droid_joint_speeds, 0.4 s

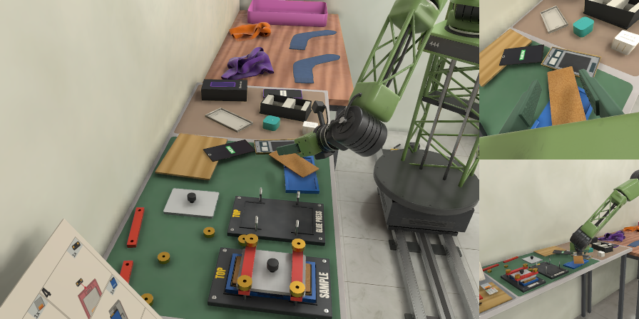R joints -9 68 67 -55 75 -45, 1042 -35 874, -8 -81 -57, -100 10 0, 69. Torso joints 708. Base. Camera 1780 542 1470, -57 -60 -57, -73 69 0

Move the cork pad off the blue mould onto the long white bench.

[0.00, 0.06, -0.01, -0.01, -0.03, 0.04, 0.34, 0.001, 0.000, 0.000, 0.000]
